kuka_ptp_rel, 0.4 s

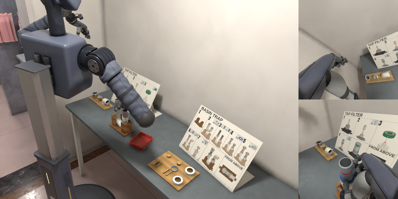R joints 6 43 -51 109 24 -26 60, 394 -64 151, -7 62 -78, 99 14 2, 22, tips 17 21 107, 17 71 108, 7 44 68, -10 42 60, -21 40 54. L joints 73 63 -45 124 69 -97 50, 484 273 545, 0 0 -100, -100 0 0, 96, tips 15 12 123, 21 -106 124, 4 -106 125, -13 -107 122, -28 -104 102. Torso joints 919. Base. Camera -703 -885 1001, 77 41 -50, 48 -87 3

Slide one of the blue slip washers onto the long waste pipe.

R: GRIP(19.7)
R: SET_thumb({thumb_x -0.1, thumb_y -2.4, thumb_z 0.9})
R: SET_index({index_x 0.0, index_y 2.0, index_z 1.1})
L: PTP_REL {A1 -0.01, A2 0.00, A3 -0.01, A4 -0.05, A5 -0.01, A6 0.03, A7 -0.04}
